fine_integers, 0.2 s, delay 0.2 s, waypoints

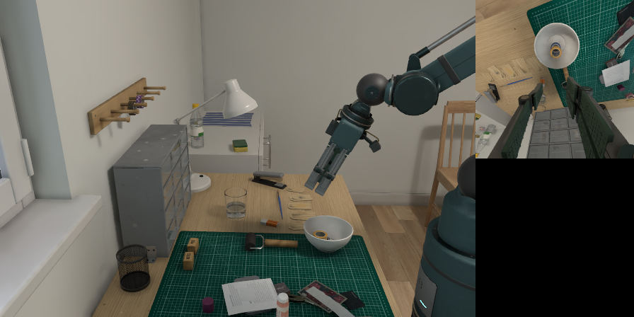R 436 -125 973, 39 -12 -91, 30 96 0, 57. Camera 598 989 1474, 7 -93 -36, -100 -7 -1
43638,-12546,97300,4089,26951,-841,5710

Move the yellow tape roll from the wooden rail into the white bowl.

done
